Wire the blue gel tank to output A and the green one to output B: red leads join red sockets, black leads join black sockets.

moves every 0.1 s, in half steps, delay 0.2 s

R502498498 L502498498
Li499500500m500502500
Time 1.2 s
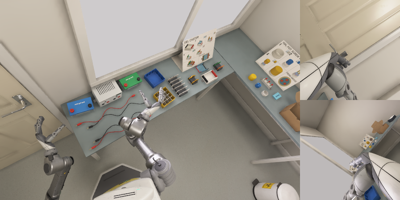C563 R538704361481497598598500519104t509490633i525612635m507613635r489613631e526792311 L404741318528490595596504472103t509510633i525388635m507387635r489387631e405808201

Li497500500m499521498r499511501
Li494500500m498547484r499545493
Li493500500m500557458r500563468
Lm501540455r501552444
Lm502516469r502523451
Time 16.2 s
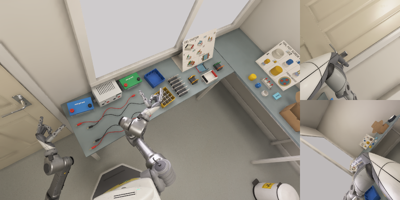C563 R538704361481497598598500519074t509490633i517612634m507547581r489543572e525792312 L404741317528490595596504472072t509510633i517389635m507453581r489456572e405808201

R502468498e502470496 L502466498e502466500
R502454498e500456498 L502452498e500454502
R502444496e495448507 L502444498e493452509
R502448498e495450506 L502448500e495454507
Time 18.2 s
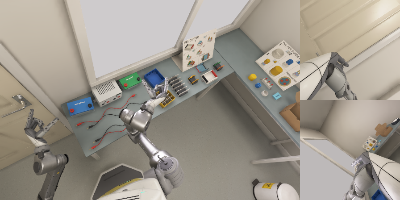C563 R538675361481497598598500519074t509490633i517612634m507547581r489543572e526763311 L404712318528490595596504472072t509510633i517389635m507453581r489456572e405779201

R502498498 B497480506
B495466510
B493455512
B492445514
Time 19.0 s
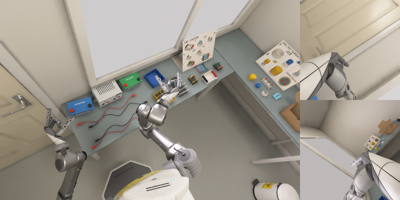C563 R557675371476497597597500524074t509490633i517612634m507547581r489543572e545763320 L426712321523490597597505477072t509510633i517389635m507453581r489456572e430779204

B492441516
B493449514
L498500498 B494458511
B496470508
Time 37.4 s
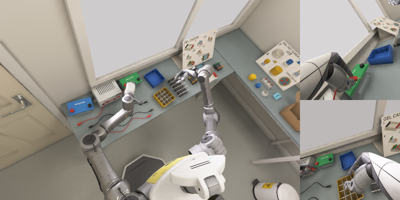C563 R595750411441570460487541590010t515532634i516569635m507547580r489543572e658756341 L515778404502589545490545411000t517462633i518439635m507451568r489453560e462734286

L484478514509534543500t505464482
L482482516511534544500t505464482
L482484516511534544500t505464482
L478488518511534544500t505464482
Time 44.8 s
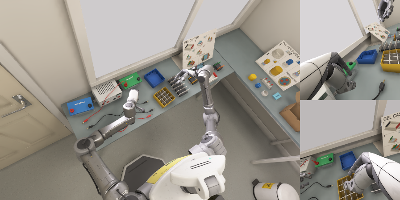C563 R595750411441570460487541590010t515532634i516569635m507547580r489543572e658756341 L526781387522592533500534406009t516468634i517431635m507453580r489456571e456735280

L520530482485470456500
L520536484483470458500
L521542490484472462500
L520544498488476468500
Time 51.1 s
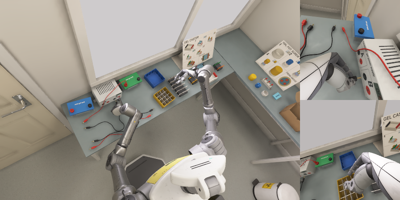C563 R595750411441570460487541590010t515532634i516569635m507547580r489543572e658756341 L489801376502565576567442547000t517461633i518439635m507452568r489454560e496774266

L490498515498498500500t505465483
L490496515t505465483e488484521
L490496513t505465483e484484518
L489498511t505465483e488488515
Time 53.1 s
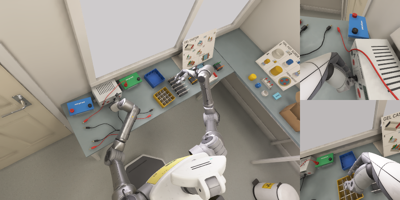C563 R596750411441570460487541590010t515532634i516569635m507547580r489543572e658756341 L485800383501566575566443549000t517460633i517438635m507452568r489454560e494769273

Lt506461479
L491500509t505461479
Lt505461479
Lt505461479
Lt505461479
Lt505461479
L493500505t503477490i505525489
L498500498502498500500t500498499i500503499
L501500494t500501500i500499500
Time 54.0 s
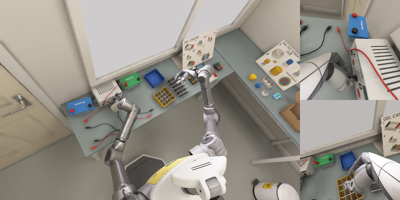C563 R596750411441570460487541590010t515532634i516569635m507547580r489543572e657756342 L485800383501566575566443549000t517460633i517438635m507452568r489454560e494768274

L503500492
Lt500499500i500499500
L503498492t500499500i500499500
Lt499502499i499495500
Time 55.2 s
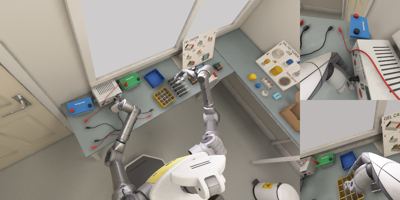C563 R594751411441570460487541590010t515532634i516569635m507547580r489543572e658756341 L485800381500566575566443549010t515468634i516431635m507453576r489457570e494770272

R406524441508502501500 L460444425500516502500m500500502e448516446
R393528435510502501500 L439444418502524504500m500500502e425512433
R389530433510502501500 L423442417501532506500m500500502e412506423
R387530431508502501500 L417442416501536506500e411498419
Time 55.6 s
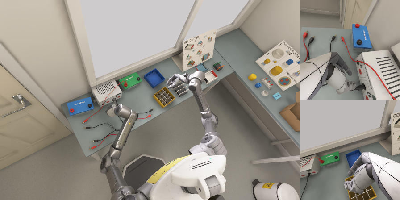C563 R578755401440572465488536593010t515532634i516569635m507547580r489543572e657761337 L480790368506566575570444544010t515468634i516431635m507453578r489457571e488774263

R389528431508502501500 L415442416501536506500e411488417
R389530431510502501500 L415442414501536506500e413480413
R389532431510502501500 L415444414501534506500e416474412
R389530431510502501500 L415446414501534506500e420466408
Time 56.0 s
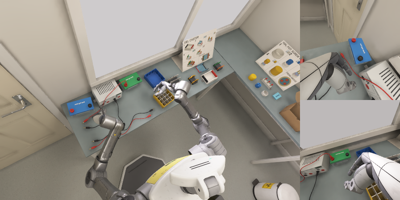C563 R554762388439574470490530595010t515532634i516569635m507547580r489543572e645770333 L463778351521565573581446524010t515468634i516431635m507454579r489457571e470774246

R389530431510502503500 L415450414501534506500e427460403
R389530431510502503500 L416452412501536506500
R389532431510502501500 L416456412502534504500
R389530433510502501500 L414458411502534504500
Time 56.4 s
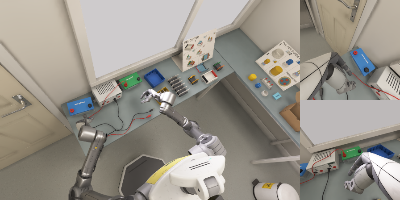C563 R531769374438575477491523597010t515532634i516569635m507547580r489543572e629778327 L446768333536566566587450503010t515468634i516431635m507454579r489457571e453768226

R391530433510502501500 L414462411501534506500
R391532433510504501500e426508475 L414466411501532506500
R391532433510504501500e439494503 L416468412501532506500
R391530433508502503500e447478536 L416470412501532506500
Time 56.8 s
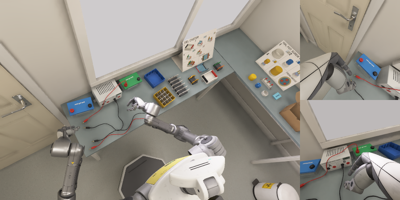C563 R507776360438576483492516598010t515532634i516569635m507547580r489543572e612783319 L428760314548567556587454481010t515468634i516431635m507454579r489457571e443757205

R393530433508502503500e445464558 L419472416499530506500
R395532435510502503500e432454565 L425474421500528504500
R394532437510502501500e416462531 L435478432502526504500
R393532437508502501500e403478487 L450482446502520504500
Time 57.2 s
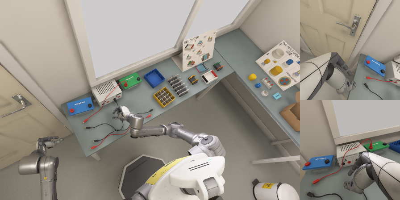C563 R484782346437577490495508599010t515532634i516569635m507547580r489543572e599779324 L411754296557569545582457462010t515468634i516431635m507454579r489457571e438745188

R398532438506502501500e406486461 L470486464500512504500
R411536447506500503500e420488457 L488492482
R433540466506500503500e440490465 L500496496
R459544485e463494476 L506498501500500500500
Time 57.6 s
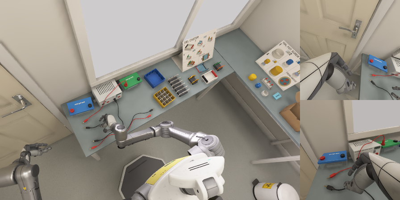C563 R461790333437577496496502600010t515532634i516569635m507547580r489543572e581774324 L401751286561570538577459452010t515468634i516431635m507454579r489457571e436738183

R478538497500502500500e480496486
hold
hold
hold
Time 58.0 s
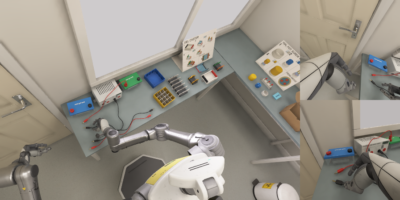C563 R452798330436577498496500600010t515532634i516569635m507547580r489543572e572773319 L401751286561570538577459451010t515468634i516431635m507454579r489457571e435738183

R504500500
hold
hold
R504498502 L504498500
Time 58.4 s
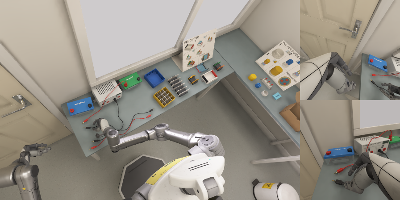C563 R452798330436577498496500600010t515532634i516569635m507547580r489543572e572773319 L401751286561570538577459452010t515468634i516431635m507454579r489457571e436738183

R506498503 L506498501
hold
hold
hold
R488506499e485486510
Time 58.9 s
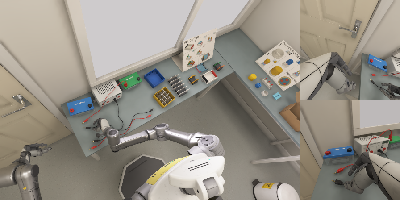C563 R453798330436577498497500600010t515532634i516569635m507547580r489543572e572773319 L402751286561570538577459452010t515468634i516431635m507454579r489457571e436738183

R474514497e470474519
R464522498e461468520
R464524498e460468514
R472522499500498502500e467474508
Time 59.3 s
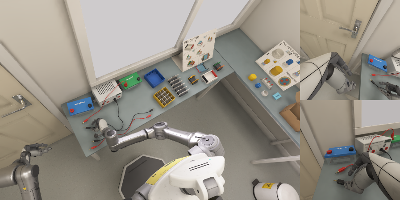C563 R449800330436577498497500600010t515532634i516569635m507547580r489543572e570770321 L402751286561570538577459452010t515468634i516431635m507454579r489457571e436738183

R482520498e477480503
R492520499e484486502
R498518500e486488502
R500510502e490492503
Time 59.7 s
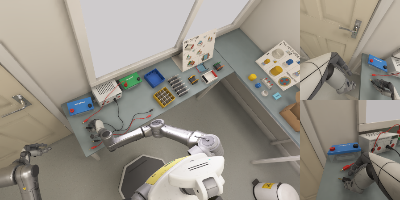C563 R443806330435576498496500600010t515532634i516569635m507547580r489543572e563765323 L402751286561570538577459452010t515468634i516431635m507454579r489457571e436738183

hold
hold
hold
R502500500t501504500i501497500
R502496500t501506500i501496500e491490509
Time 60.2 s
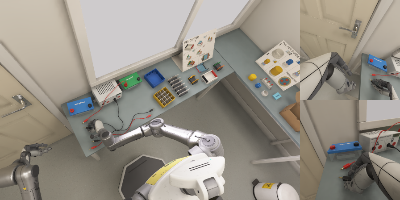C563 R442807330435576497496500600010t515532634i516569635m507547580r489543572e562764324 L402751286561570538577459452010t515468634i516431635m507454579r489457571e436738183

Rt501506500i500495500e490484513
Rt501505500i500496500
R504494498t500502500i500495500e491486511
Rt501513495i502487495m500500499r500500498e490486513
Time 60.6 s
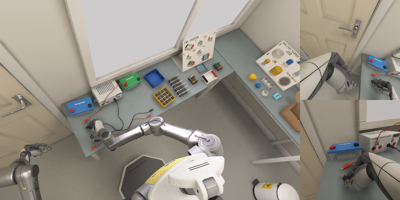C563 R442807330435576497496500600003t516537635i517565636m507547580r489543572e562762325 L401751286561570538577459452010t515468634i516431635m507454579r489457571e436738183

Rt503527488i505474488m500500496r500500497
Rt505538480i508465480r500500497
Rt504537481i507466481m500500497r500500497
Rt504536482m500500497r500500497
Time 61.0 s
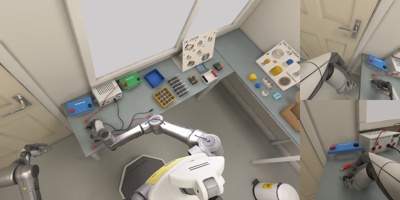C563 R442807330435576497496500600000t517539634i517562635m507547578r489543569e561760328 L402751286561570538577459452010t515468634i516431635m507454579r489457571e436738183

Rt504536482i507465481m500500497r500500497
Rt504536482m500500497r500500497
Rt504536482m500500497r500501497
Rt504536482m500500497r500501497
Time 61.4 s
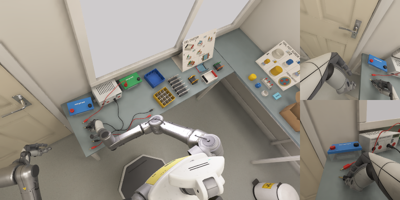C563 R443807330436576497496500600000t517540634i518562635m507548574r489543565e561760328 L402751286561570538577459452010t515468634i516431635m507454579r489457571e436738183

R502496498t504536482m500500497r500501497
Rt504536482m500500497r500501498
Rt504536482i507465480m500501497
Rt504536482r500502499
R504484500t504536482
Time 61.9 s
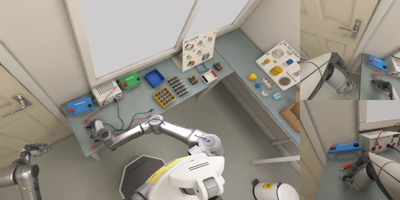C563 R442807330436576497496500600000t517540634i518562635m507548570r489545561e561760328 L402751286561570538577459452010t515468634i516431635m507454579r489457571e436738183

R506462503t504536482
R515440514507494495500t504536482e504478535
R532424536517486490500t504536482e517464564
R550424558526476483500t504536482e536452589
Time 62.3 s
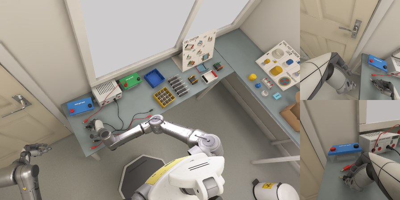C563 R443803330436576497496500600000t517540634i517562635m507549568r489547560e561760329 L402751286561570538577459452010t515468634i516431635m507454579r489457571e436738183

R567434578533468478500t504536482e555442601
R576442589537464476500t504536482e566432604
R578444592539462474500t504536482e573422601
R578448590541462475500t504536482e574416591
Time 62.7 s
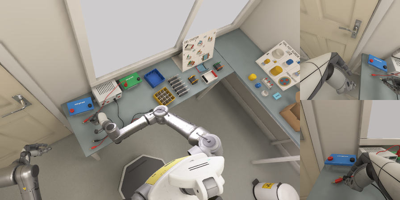C563 R452790341445583502480485597000t517540634i517562635m507549568r489547560e569751346 L402751286561570538577459452010t515468634i516431635m507454579r489457571e436738183

R578448590541462475500t504536482e577408583 L502498498
R580450592539462474500t504536482e582402574
R580456592539462474500t504536482e582406560
R582462594539462474500t504536482e585408548
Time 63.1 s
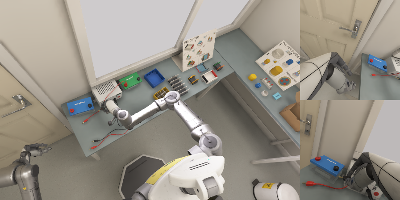C563 R469779360458590514451464580000t517540634i517562635m507549568r489547560e585734365 L402751286561570538577459452010t515468634i516431635m507454579r489457571e436738183

R582470592539462474500t504536482e584412538
R582476592539462474500t504536482
R584484594539462472500t504536482
R585490596539462474500t504536482e579442509
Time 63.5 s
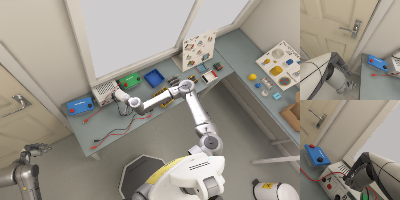C563 R485771380469590531426457551000t517540634i517562635m507549568r489547560e603715376 L402751286561570538577459452010t515468634i516431635m507454579r489457571e436738182

R585496596539464474500t504536482e570448504
R587502597539464474500t504536482e569466498
R588506595537462474500t504536482e567482494
R588506595537462476500t504536482
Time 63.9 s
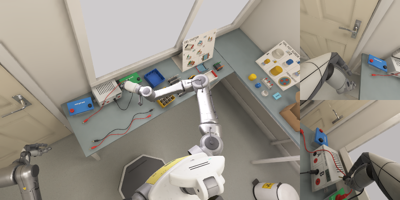C563 R503769401475584549409463516000t517540634i517562635m507549568r489547560e620702378 L402751286561570538577459452010t515468634i516431635m507454579r489457571e436738182

R586508594539464476500t504536482
R578512588535468478500t504536482
R564522570529472479500t504536482
R545532545522480486500t504536482
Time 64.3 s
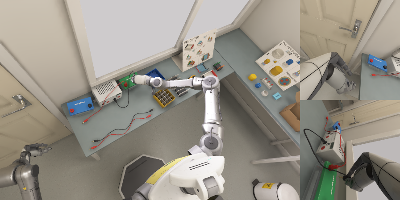C563 R520770421474572565403481482000t517540634i517562635m507549568r489547560e635702376 L402751286561570538577459452010t515468634i516431635m507454579r489457571e436738182

R520540518513488493500t504536482
R506534503506496497500t504536482
R500514498t504536482
R500500498t504536482
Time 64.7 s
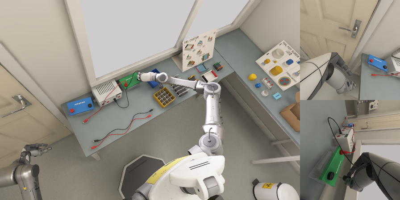C563 R530776432471564571406495465000t517540634i517562635m507549568r489547560e641715372 L402751286561570538577459452010t515468634i516431635m507454579r489457571e436738183

Rt504536482
Rt503536482
Rt503536482
Rt503536482
R500498498t503536482
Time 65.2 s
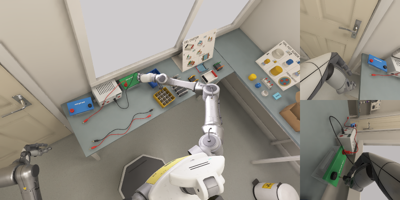C563 R530778432471563572406496465000t517540634i517562635m507549568r489547560e641717372 L402751286561570538577459452010t515468634i516431635m507454579r489457571e436738183

R498498498t503536482
Rt503536482
Rt503536482
Rt503536482
R502498498t503536482
R504506498t503536482
R504516498t503536482
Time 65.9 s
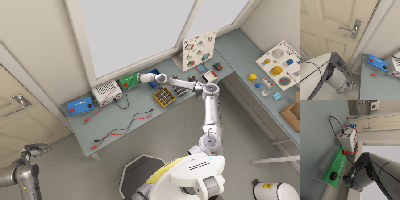C563 R529778432471563572406496465000t517540634i517562635m507549568r489547560e640717372 L402751286561570538577459452010t515468634i516431635m507454579r489457571e436738183

R504520498t503535482
R502516498t503535482
R502514498t503535482
R502514498t503535483
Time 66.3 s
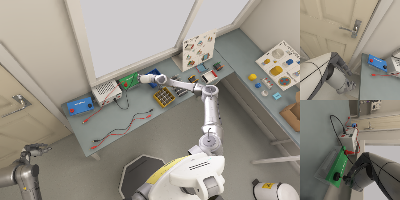C563 R530782432471563572406496465000t517540634i517562635m507549568r489547560e640720371 L402751286561570538577459452010t515468634i516431635m507454579r489457571e436738183

Rt503535483
Rt503535483
Rt503535483
Rt503535483
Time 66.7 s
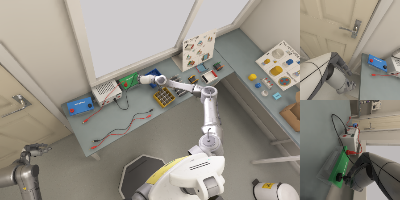C563 R530784432471563572406496465000t517540634i517562635m507549568r489547560e640722370 L402751286561570538577459452010t515468634i516431635m507454579r489457571e436738183

R500502498t504538480i508462477
R500508498t504540478i508460475
R502512500t505541478i509460475
R502514500t504540478
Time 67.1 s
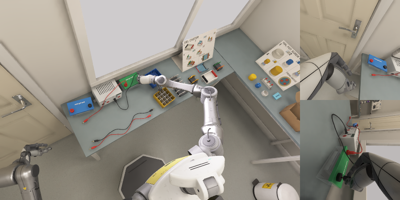C563 R530784432471563572406496465000t517540634i517562635m507549568r489547560e640723370 L402751286561570538577459452010t515468634i516431635m507454579r489457571e436738183

R502514498t504540478
R502514498t504540478
R502514500t504540478i509459474
R502512498t504540478
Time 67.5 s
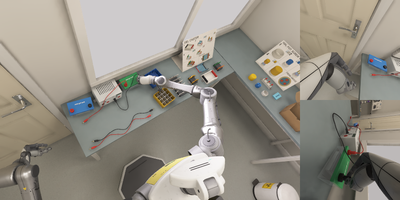C563 R530786432471563572406496465000t517540633i517562635m507549568r489547560e640725369 L402751286561570538577459452010t515468634i516431635m507454579r489457571e436738183

R502512498t504540478
R502514498t504540478
R502514498t504540478
R504516498t504539479
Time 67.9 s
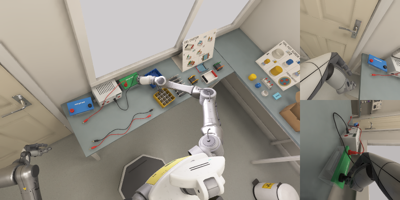C563 R530786432471563572406496466000t517540633i517562635m507549568r489547560e639726369 L402751286561570538577459452010t515468634i516431635m507454579r489457571e435738183

Rt504539478
R504516498t504539479
Rt504539479
Rt504539479
Rt504539479
R504514498t503531486i507467483
R504502498t500511497i502488496
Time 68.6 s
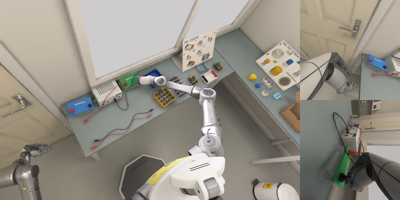C563 R529786432471562572406496465000t517541633i517563635m507549568r489547560e639727369 L402751285561570538577459452010t515468634i516431635m507454579r489457571e435738183

R504492498t500499500i500501500
R504488498
R504488498t500500499
R502490498t500500499i500500499
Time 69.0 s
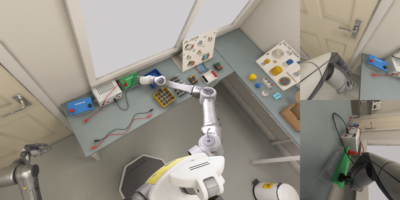C563 R529786432471563572406496465002t517539634i517565636m507549568r489547560e639725370 L401751286561570538577459452010t515468634i516431635m507454579r489457571e435738183

R502492498t500498499i500502499
Rt499493500i499504499m500499503r500499503
Rt499494501i499505500r500497506
Ri499502501m500499508r500497507
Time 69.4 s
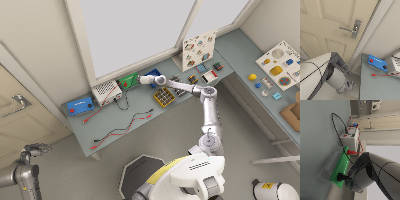C563 R530784432471563572406496465005t517537633i517567635m507549568r489547560e640723370 L402751286561570538577459452010t515468634i516431635m507454579r489457571e436738182

Rm500500505r500498507
R503496494i500498500m500500503
R506484481m500500502r500500503
R508470463498500500500
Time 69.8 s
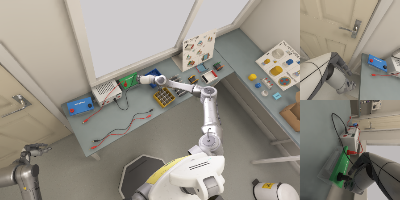C563 R530784432471563572406496465011t516532634i516570636m507547575r489543569e640723370 L402751286561570538577459452010t515468634i516431635m507454579r489457571e436738183

R499464437490506503500m499500502
R484464416477514507500m499500502
R461476401466522512500m500500502
R443490397458528513500m500500502
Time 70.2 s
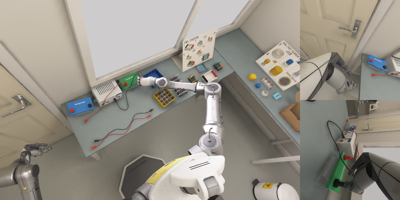C563 R530779423472566570405493468010t516532634i516569635m507547577r489543571e642713372 L402751286561570538577459452010t515468634i516431635m507454579r489457571e436738182

R433498398454532515500m500500502e429468520
R431498397452532515500m500500502e428486516
R431498399454532517500e434506511
R429500403454530517500e433524506
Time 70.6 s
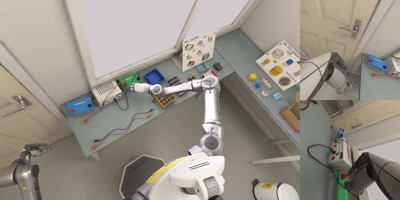C563 R518778401477582552403477493010t516532634i516569635m507547579r489543571e633701376 L402751286561570538577459452010t515468634i516431635m507454579r489457571e436738183

R424500411454530517500e431538502
R419504414454530517500e426548497
R414508422456532517500e422554493
R412508427456532517500e419558487
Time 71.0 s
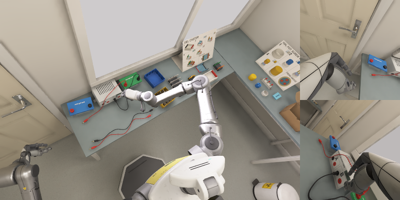C563 R502778380476593527408469524010t516532634i516569635m507547580r489543571e619704378 L402751286561570538577459452010t515468634i516431635m507454579r489457571e436738183

R407510435456530517500e418566478
R402512440456530517500e417568472
R398516446456532517500e414572464
R393518449456532517500e413574454
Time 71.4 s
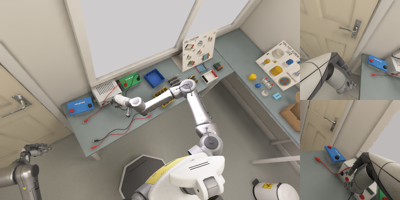C563 R482781365468595502420472554010t516532634i516569635m507547580r489543571e603716375 L402751286561570538577459452010t515468634i516431635m507454579r489457571e436738183

R391518453456532519500e412574443
R394520456456532519500e415574436
R406528459460528515500e421572431
R420534465468524514500e432564430
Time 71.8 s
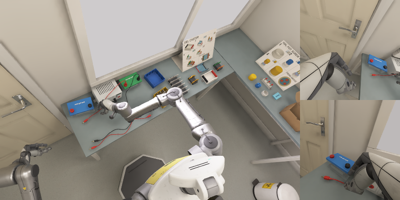C563 R458785353455587480438487578010t516532634i516569635m507547580r489543571e585730367 L402751286561570538577459452010t515468634i516431635m507454579r489457571e436738183

R447540474479518510500e453552440
R472540485489510507500e471540456
R491528495
hold
